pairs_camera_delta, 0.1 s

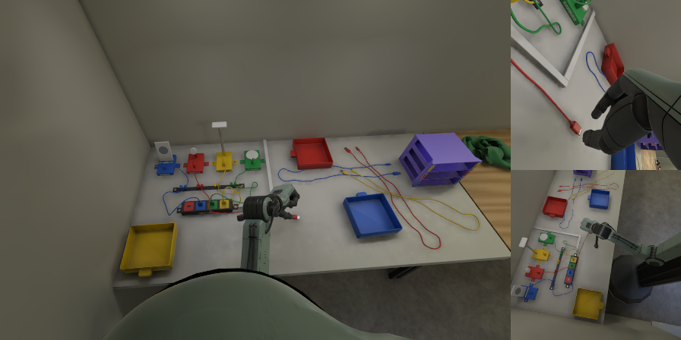R 127 148 882, 50 59 64, 17 -79 59, 12, tips 19 34 149, 21 78 150, 8 52 89, -13 49 80. Base. Head -17 51. Camera 848, 0 -62 -78

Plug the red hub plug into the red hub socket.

position x=+6 y=+2 z=+3 rotation rx=+0.2 ry=+0.5 rz=+0.3 thumb thumb_x=+0 thumb_y=+0 thumb_z=+0 index index_x=+0 index_y=+0 index_z=+0 middle middle_x=+0 middle_y=+0 middle_z=+0 ring ring_x=+0 ring_y=+0 ring_z=-1 | base forward=+0 left=+0 turn_left=+0.0 | head pan=+0.2 tilt=+0.0
